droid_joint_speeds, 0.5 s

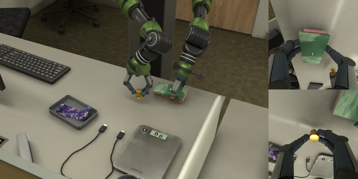R joints -26 22 58 -35 -101 -60, 535 -71 66, 1 0 -100, 8 100 0, 21, tips 0 -19 145, 12 19 146, -12 20 146. L joints -11 1 81 23 -48 160, 499 83 40, -10 -17 -98, 91 -42 -2, 60, tips 0 38 145, 12 -39 147, -12 -38 146. Torso joints 725. Base. Camera 1580 -72 907, -78 -1 -62, -1 100 0

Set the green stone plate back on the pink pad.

[0.00, 0.00, 0.00, 0.00, 0.00, 0.00, 0.96, 0.000, 0.000, 0.000, 0.000, 0.000, 0.000, 0.000, 0.000, 0.000, 0.05, 0.01, -0.03, 0.15, 0.00, -0.12, 0.65, 0.000, 0.000, 0.000, 0.000, 0.000, 0.000, 0.000, 0.000, 0.000, 0.000, 0.000, 0.000, 0.000]
